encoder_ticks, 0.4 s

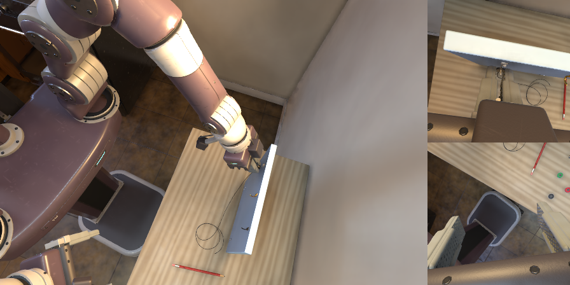R joints 4 -8 11 139 39 37 100, 307 -119 349, 15 38 -92, 72 -68 -16, 94. L joints 4 19 14 113 -15 4 17, 517 229 295, 49 6 -87, 12 -99 1, 9. Torso joints 807. Camera 476 -18 882, -13 40 -91, 90 43 6
2090,1953,2169,3633,2494,2474,3186,94,2099,2263,2207,3338,1878,2094,2246,9,807

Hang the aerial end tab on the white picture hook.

2090,1953,2169,3634,2494,2474,3186,94,2098,2264,2206,3337,1879,2096,2245,24,807
